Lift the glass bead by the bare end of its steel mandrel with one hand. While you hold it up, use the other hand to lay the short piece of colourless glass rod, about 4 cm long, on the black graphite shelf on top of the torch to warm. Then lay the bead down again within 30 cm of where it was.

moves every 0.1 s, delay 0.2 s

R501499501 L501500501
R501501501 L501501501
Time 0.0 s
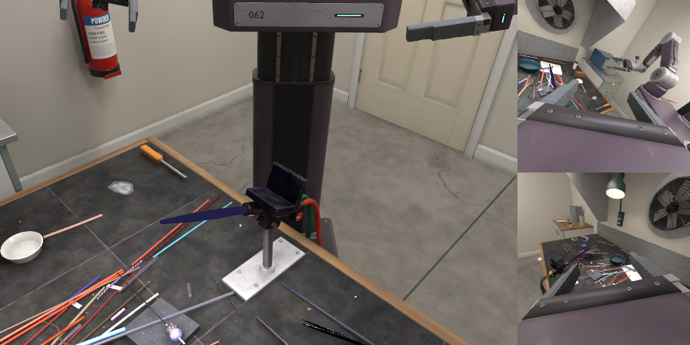C535 R427568464517525405406474477110e433489529 L560555438402519509504473596110e605500474

R500505501e500506500 L500505501e500506500
R500511500e500512500 L500511500e500512500
R500517500e500518500 L500517500e500518500
R501522500e498522500 L501522500e501522499
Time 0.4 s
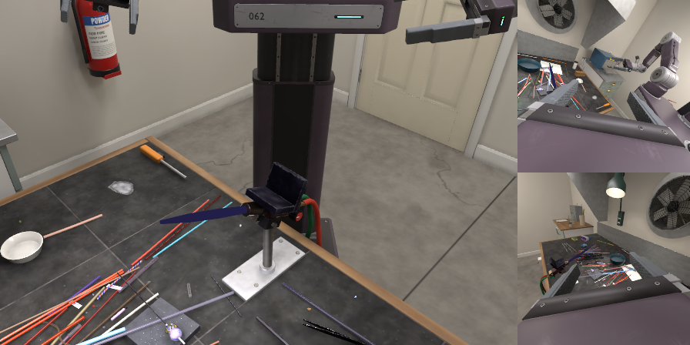C535 R427569464517525405406474477110e433490529 L560557438402519509504472596110e605501474

R501525501e497525500 L501526501e501524499
R501524501e498524500 L501524501e501523499
R500521501e500522500 L500521501e500521500
R500520501e500521500 L500520501e500521500
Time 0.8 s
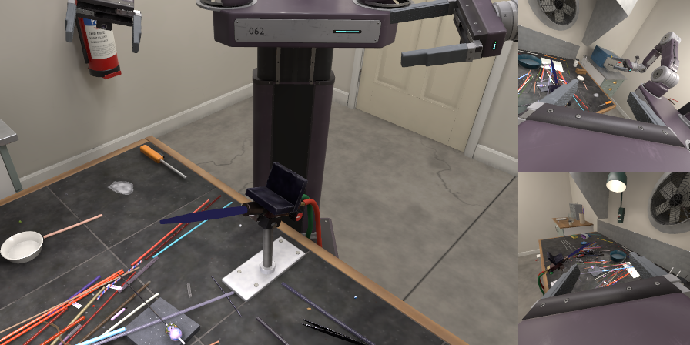C535 R427579464517525405406474477110e432499529 L560567438402519509504472596110e605510473

R501520501e500521500 L501520501e500521500
R501521500e500521500 L501521501e500521500
R500521500e500521500 L501521500e500521500
R500519501e501520500 L500520500e500521500
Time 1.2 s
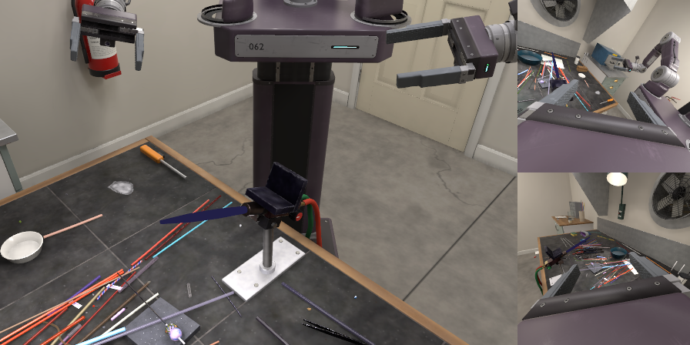C535 R427588464517525405406474477110e432509529 L560576438402519509504472596110e605519473

R501519501e501520500 L500519501e500520500
R501519501e501520500 L500519501e500520500
R500521500e500521500 L501521501e500521500
R500521500e500522500 L501521500e500522500
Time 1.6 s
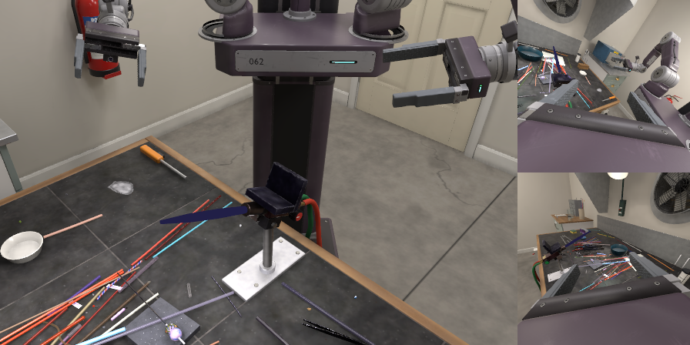C535 R427597464517525405406474477110e432518529 L560585438402519509504472596110e605528473

R501521501e500522500 L501521500e500522500
R501520501e500521500 L500520501e500521500
R500519501e501520500 L500519501e500520500
R500515500e504517500 L500516501e499518502
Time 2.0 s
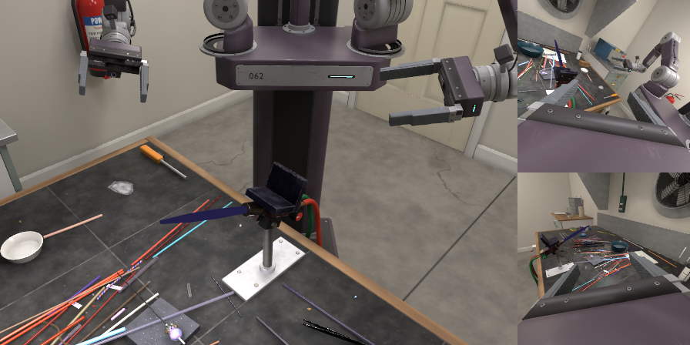C535 R427607464517525405406474477110e432527529 L560595438402519509504472596110e605537473

R501510500e505512500 L501510501e499513502
hold
hold
L500500500
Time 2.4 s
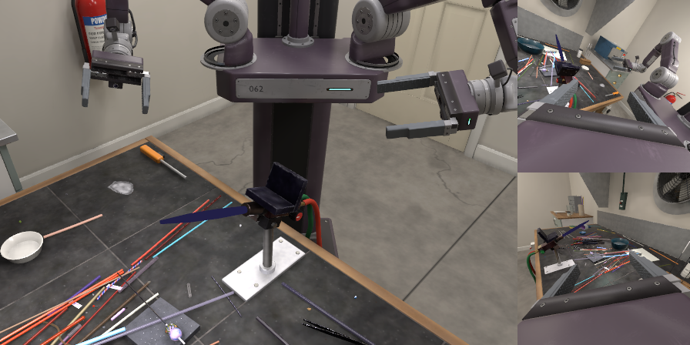C535 R427612464517525405406474477110e433534529 L560600438402519509504472596110e605545474

R500500501 L500501500
hold
R500500499501500500491
R503502493504501500500
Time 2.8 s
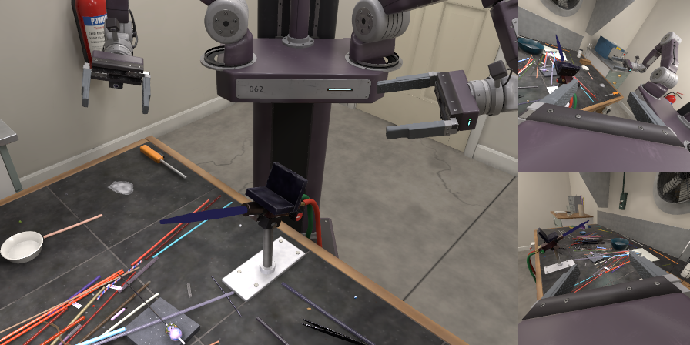C535 R427612464517525405406474477110e433534529 L560600438402519509504472596110e605545474

R506504485508501501479
R508507477513501502500
R509510473517502502486
R508513471518502503500
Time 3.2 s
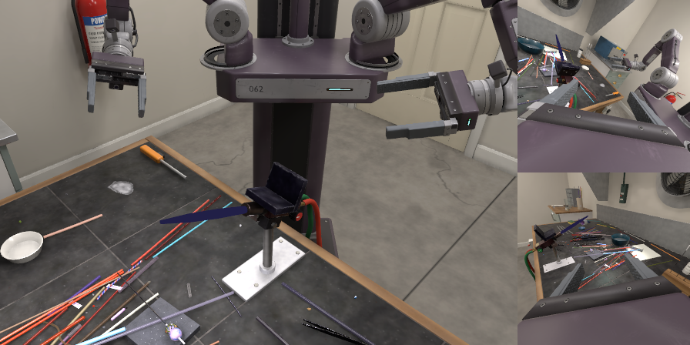C535 R429614459516533407406476476089e436532525 L560600438402519509504473596110e605545474

R508514471518501503487
R508512471518501502500
R509510472517502502500
R509507476513502502500
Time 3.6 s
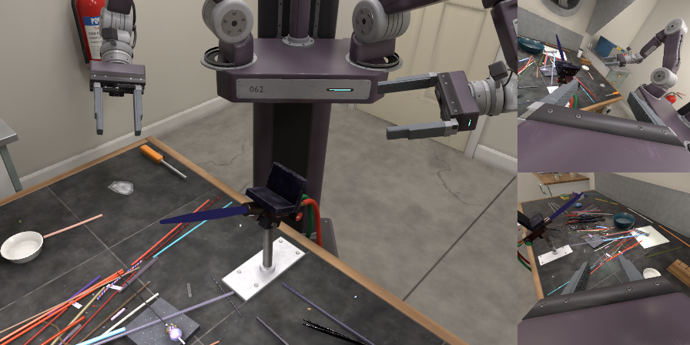C535 R432619448513554417406479472062e447525514 L560601438402519509504472596110e605545474

R508505483509502502500
R504502491505501501500
R501500498502500500497
R499499501500500500497
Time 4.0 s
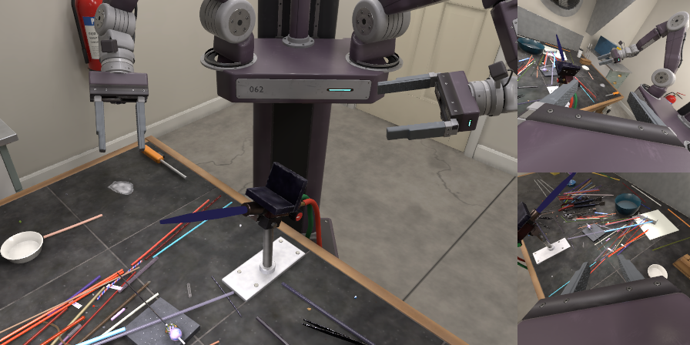C535 R435623437510570430406483470062e456522507 L560601438402519509504472596110e605545474

R499499501500500500497
hold
hold
hold
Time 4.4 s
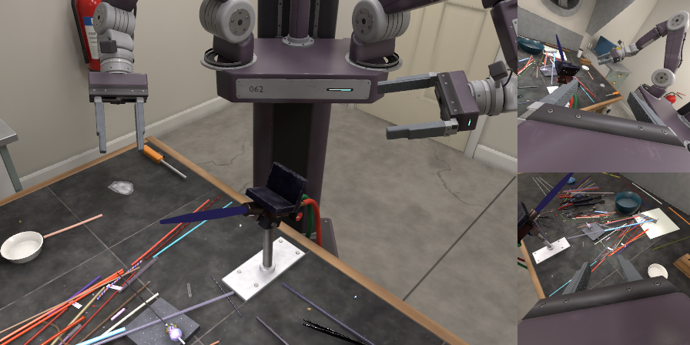C535 R435623436510571430406484470059e456522507 L560600438402519509504472596110e605545474

hold
R501499502
R501499503
hold
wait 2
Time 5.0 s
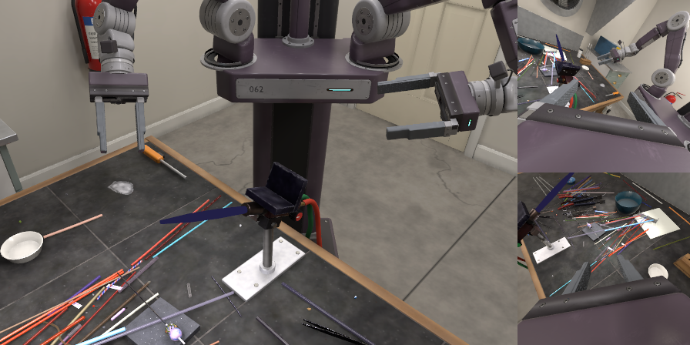C535 R435623437510571430406484470059e457522507 L560601438402519509504472596110e605545474

R504506494504501500483
R509514485509501500500
R514520477513501500500
R518524473516502501500
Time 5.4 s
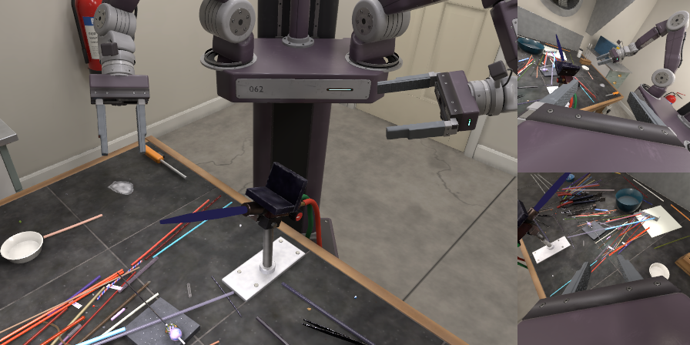C535 R437625435510574433406485470058e457522506 L560600438402519509504472596110e605545474

R520528471517503501500
R521530471517503502500
R521531471516503502500
R521530470516503501500
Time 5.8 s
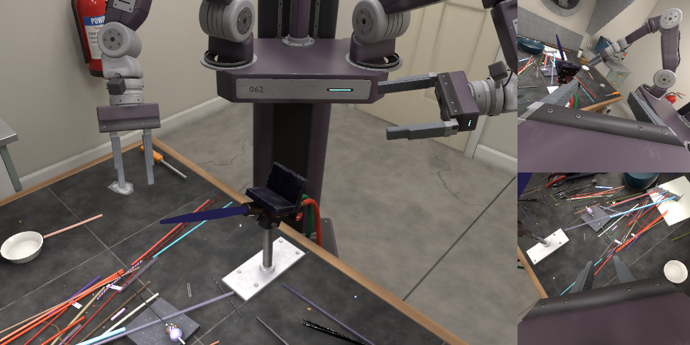C535 R444636423509588452405493469042e460527493 L560601438402519509504472596110e605545474

R522528469517504501500
R521525470517504502500
R521523474516504503500
R521522479514504503500
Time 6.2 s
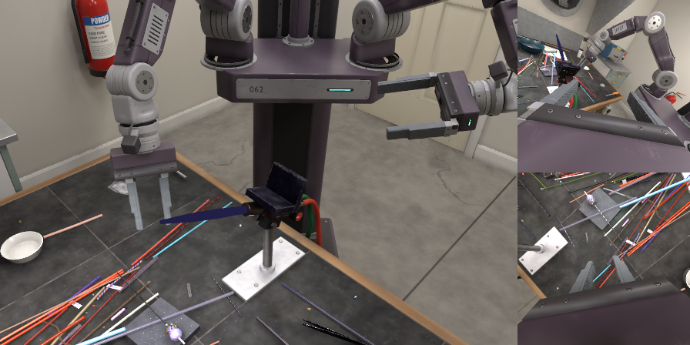C535 R452648411506596473404498471042e464541475 L560601438402519509503472596110e605545474

R516522488510503503500
R509520495505502502500
R503512499
hold
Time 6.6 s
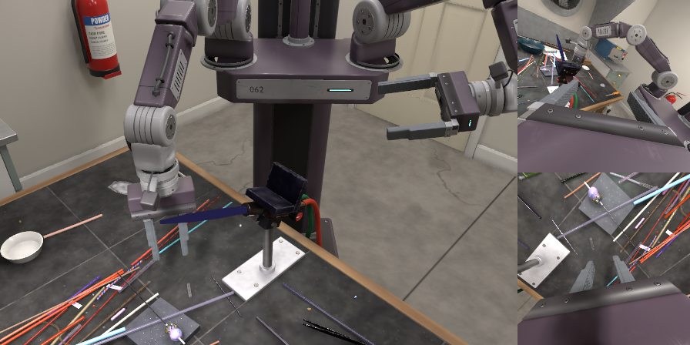C535 R461659401501600495403500476042e470561462 L560601438402519509504472596110e605545474

hold
hold
hold
hold
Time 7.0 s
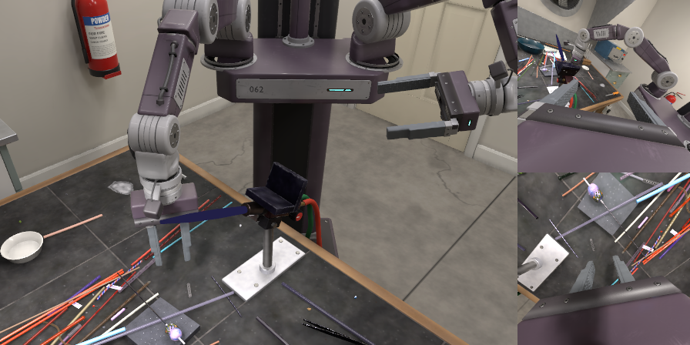C535 R461661401501600495403500477042e471564461 L560601438402519509504472596110e605545474

R500498500
hold
R499499500
hold
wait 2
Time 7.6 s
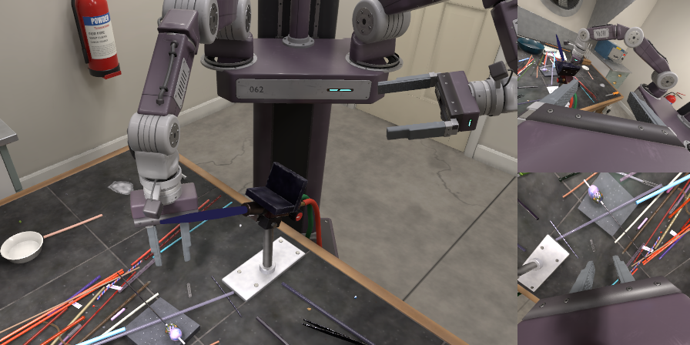C535 R461661401501600495403500477042e471565461 L560601438402519509504472596110e605545474

R507508499500500500475
R513517496
R515521495
R513520495
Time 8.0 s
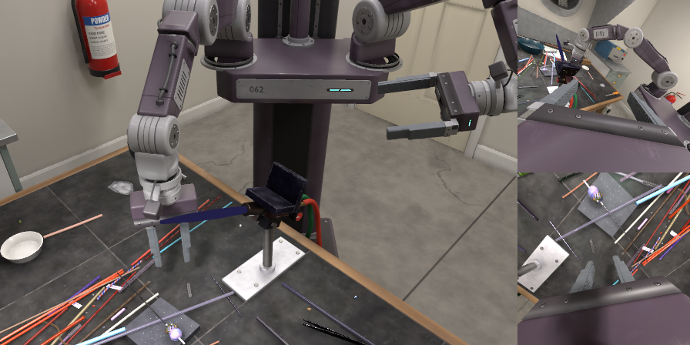C535 R462662400501600495403500477042e471566460 L560601438402519509504472596110e605545474

R509517496
R505513497
R502510498
R501509498
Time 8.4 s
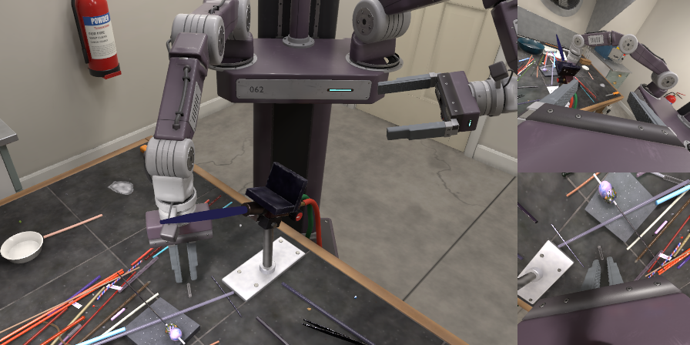C535 R467671398501600495403500477017e474575458 L560601438402519509504472596110e605545474

R500506499
hold
hold
hold
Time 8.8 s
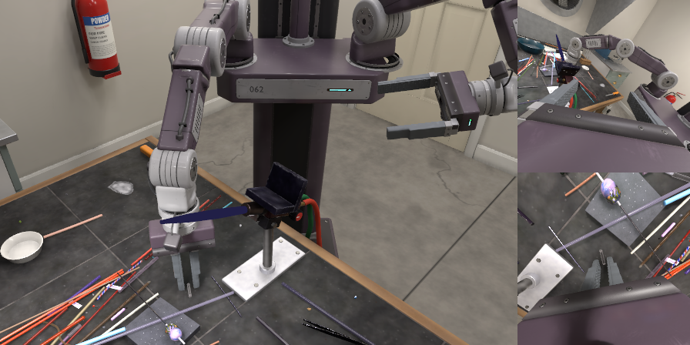C535 R468675397501600495403500477017e475579457 L560600438402519509504472596110e605545474

R499501500
R499500500500500500483
hold
R499500500499500500500
hold
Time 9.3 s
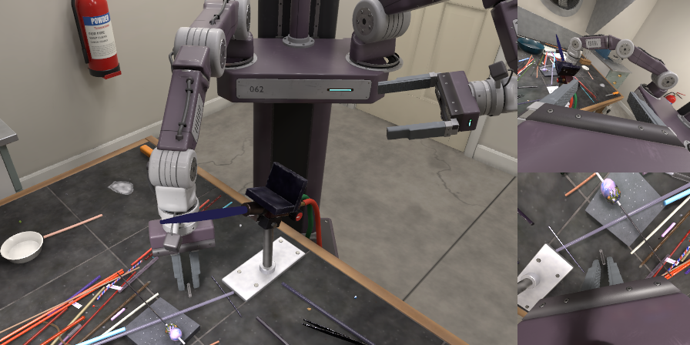C535 R468675397501600495403500477017e475580457 L560601438402519509504472596110e605545474

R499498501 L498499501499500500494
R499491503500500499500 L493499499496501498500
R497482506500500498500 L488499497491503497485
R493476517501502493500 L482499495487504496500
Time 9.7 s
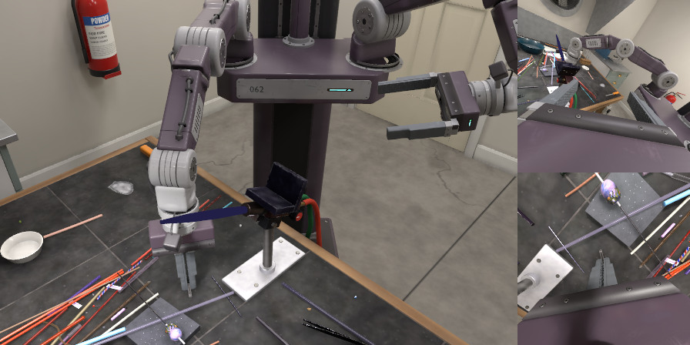C535 R468675396501600495403500477004e475579457 L560601438402519509504473596110e605545474

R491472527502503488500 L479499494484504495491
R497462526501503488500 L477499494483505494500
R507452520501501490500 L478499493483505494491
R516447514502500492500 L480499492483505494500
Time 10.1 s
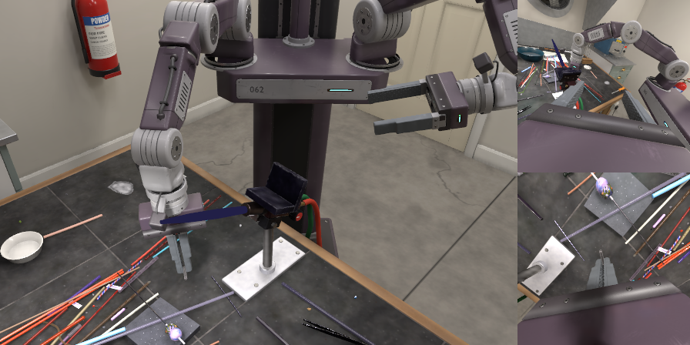C535 R466666402510599495403509479005e470566460 L553601436404526510508490599086e600542474

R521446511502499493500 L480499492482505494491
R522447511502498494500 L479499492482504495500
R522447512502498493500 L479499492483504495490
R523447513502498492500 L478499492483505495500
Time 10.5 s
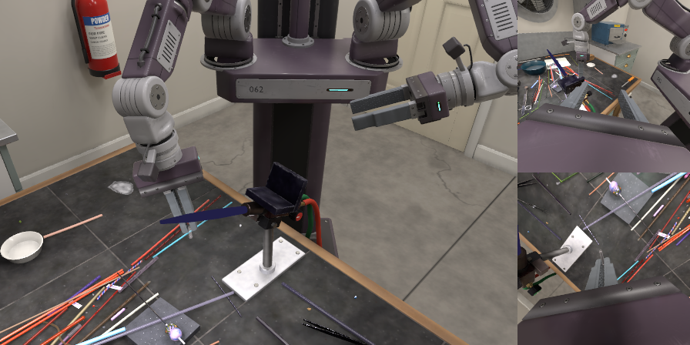C535 R471645408522598495404520480006e469550467 L544601432407537510516514598068e593538475

R523448514503498491500 L477499492482505495489
R523449514503498491500 L477499491482505495500
R521451514503499491500 L477499490483505495491
R517459512503499492500 L477499490483505495500
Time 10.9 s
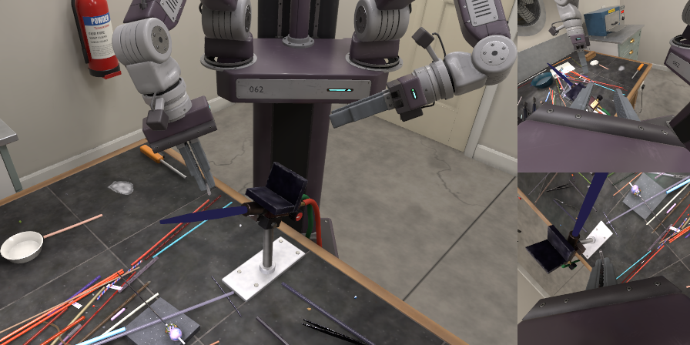C535 R480623413531595498407530478004e472539474 L534601428411545506525537589047e586534477

R513470510502499494500 L478499491482505496491
R508484506 L479498491482505496500
R503494503501499498500 L480496491482505496493
L481495492483505496500
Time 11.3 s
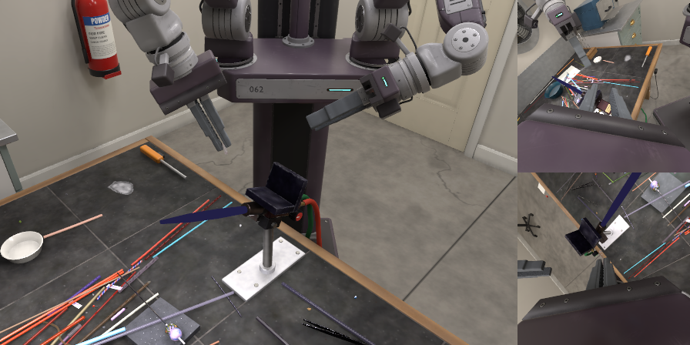C535 R487607417540592501411539478004e473534479 L525601425414551502534554577029e580532478

R500500501 L482495492483506496500
L483494492482506496500
L484494492482505496500
L484494493482505496500
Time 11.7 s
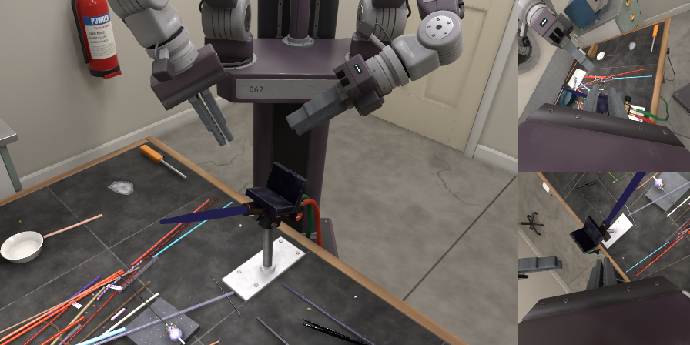C535 R488605418543590502412542478004e473534478 L515599420417556494544571555022e575530480

L483493493482505496500
L482494492483505496500
L480496492484505496500
L479501493488504497500
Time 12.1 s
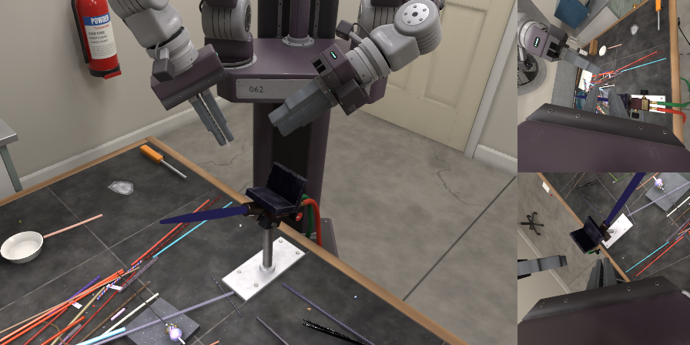C535 R488605418542590502412542478004e473534478 L508597417420558486552580530022e571529483

L481504495492503498500
L489503497
hold
hold
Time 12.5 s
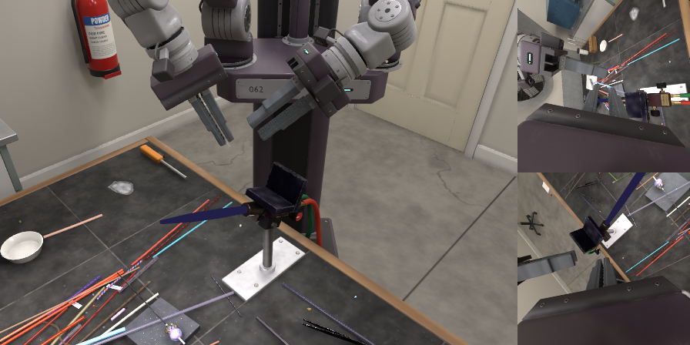C535 R488605418542590502412542478004e473534478 L499597413421559481557581512022e567529482

hold
hold
hold
R501499501 L501499502
